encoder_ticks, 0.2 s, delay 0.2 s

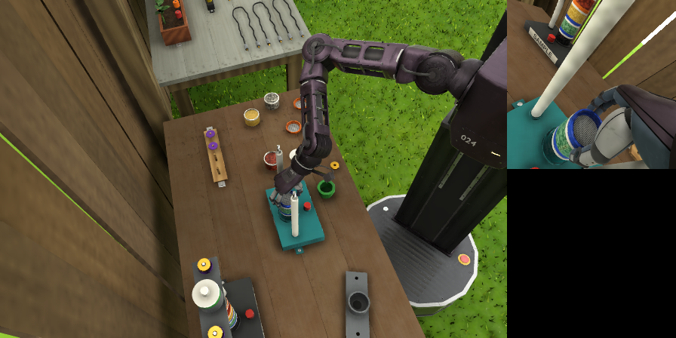R joints 28 80 -58 121 26 -56 81, 420 -343 135, 4 1 -100, 94 -35 3, 56, tips 13 4 104, 20 72 106, 5 73 105, -8 34 47, -18 34 43. Torso joints 697. Base. Camera 802 9 1099, -34 -43 -83, -67 73 -10
2371,2962,1392,3422,2344,1406,2975,56,13,4,104,20,72,106,5,73,105,-8,34,47,-18,34,43,697,0,0,2048

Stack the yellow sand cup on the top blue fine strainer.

2453,2949,1446,3440,2453,1289,2926,73,13,-4,104,19,82,106,5,82,106,-8,34,54,-18,33,46,697,0,0,2048
